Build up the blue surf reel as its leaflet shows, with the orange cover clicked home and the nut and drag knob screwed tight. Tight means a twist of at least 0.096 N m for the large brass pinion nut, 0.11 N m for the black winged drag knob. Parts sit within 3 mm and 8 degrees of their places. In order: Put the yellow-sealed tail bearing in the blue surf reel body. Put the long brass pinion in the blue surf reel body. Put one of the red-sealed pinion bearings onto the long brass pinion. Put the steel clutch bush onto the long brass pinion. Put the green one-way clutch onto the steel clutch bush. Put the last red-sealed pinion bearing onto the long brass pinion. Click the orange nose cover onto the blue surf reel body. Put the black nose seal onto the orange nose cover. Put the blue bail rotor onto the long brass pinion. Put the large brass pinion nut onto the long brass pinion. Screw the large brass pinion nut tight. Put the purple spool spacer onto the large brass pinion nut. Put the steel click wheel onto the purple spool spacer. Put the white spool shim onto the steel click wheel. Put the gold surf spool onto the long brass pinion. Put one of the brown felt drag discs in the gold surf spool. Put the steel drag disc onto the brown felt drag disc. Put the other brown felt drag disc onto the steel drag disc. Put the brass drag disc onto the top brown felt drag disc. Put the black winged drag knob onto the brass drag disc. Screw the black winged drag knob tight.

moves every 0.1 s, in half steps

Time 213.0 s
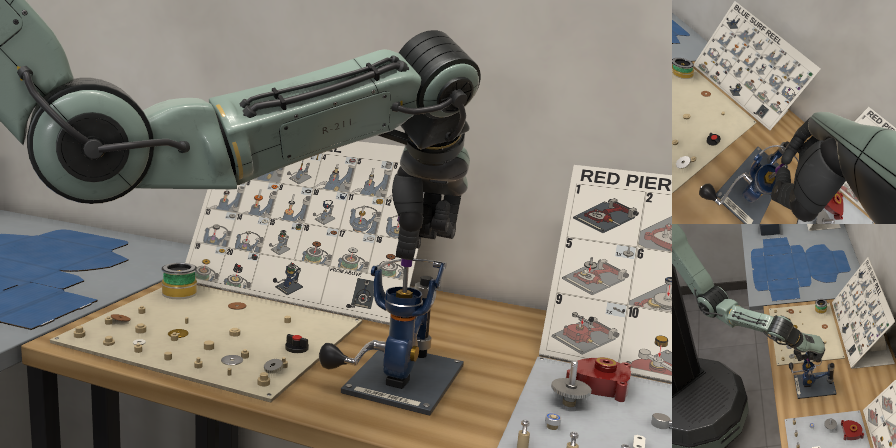C515 R527570469494600498528504596000t523542629i525568631m508553578r487551569e448527411

R500536500
R500526500
R500516500
R500508500
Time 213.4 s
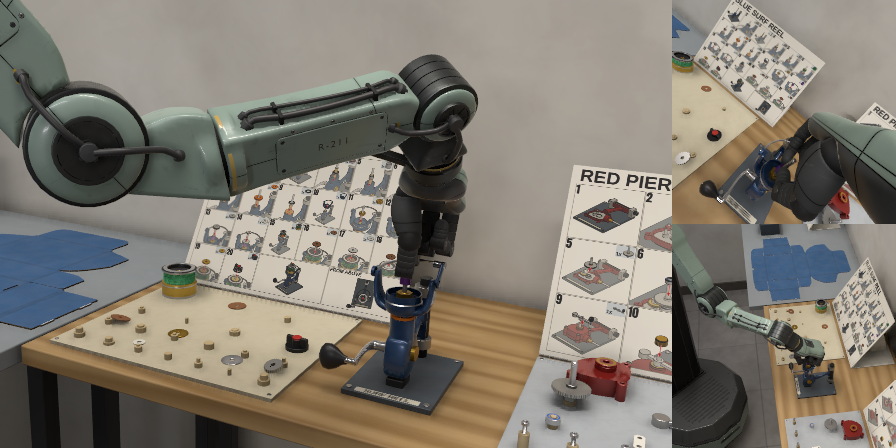C515 R527575469494600498528503596000t523542629i525568631m508553578r487551569e447528410

hold
hold
Rt501504498i500497499
Rt500501500i500499500
Rt500499500i500501500
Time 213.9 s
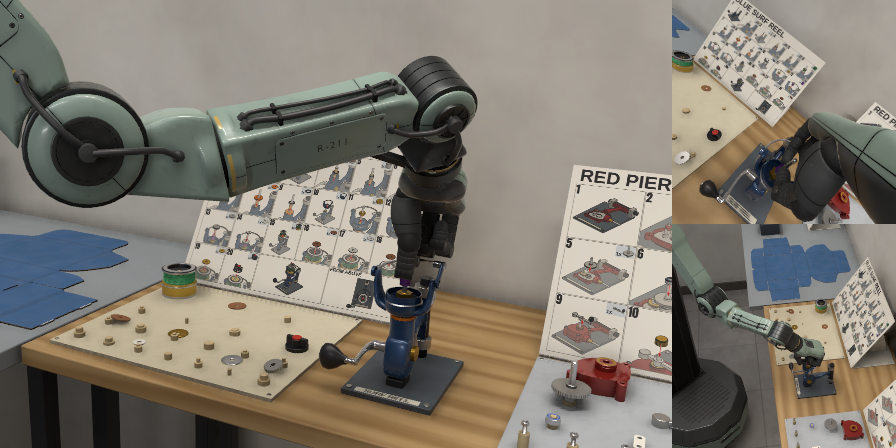C515 R527576469494600498528503596000t523542629i524568631m508553578r487551569e447528410

hold
Rt500498500i500502500
Rt500498500i500503500m500500501r500500501
Rt500498500i500504500m500499506r500498505
